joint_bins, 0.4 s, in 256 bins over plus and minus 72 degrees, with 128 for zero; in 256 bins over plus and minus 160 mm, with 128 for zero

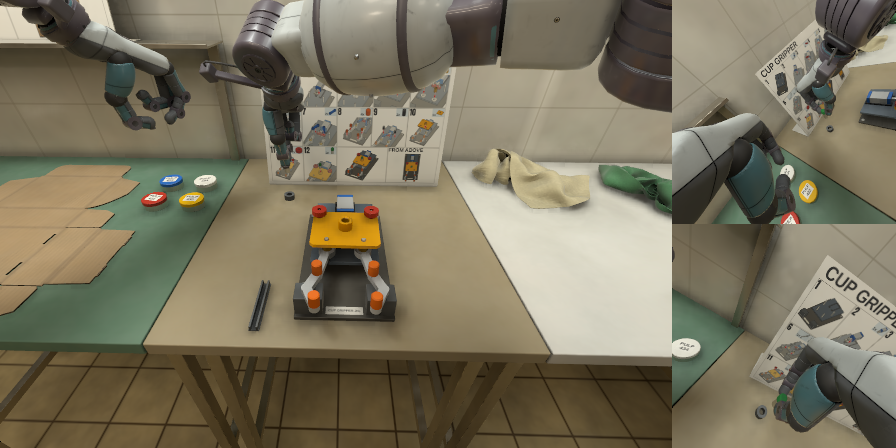R joints 146 11 -106 80 74 -71 79, 888 123 109, 0 0 -100, 100 -8 0, 2, tips 21 41 153, 24 72 154, 9 56 78. L joints -21 121 66 92 106 -58 1, 824 337 194, 0 0 -100, -87 50 0, 8, tips 24 -38 133, 26 -78 136, 8 -54 93. Torso joints 278. Base. Camera 266 3 391, 80 2 -60, 2 -100 0

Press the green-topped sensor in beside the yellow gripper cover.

135 142 130 151 129 126 128 0 128 128 128 128 128 128 128 128 128 128 128 128 128 128 128 128 16 128 128 128 128 128 128 128 128 128 127 128 128 128
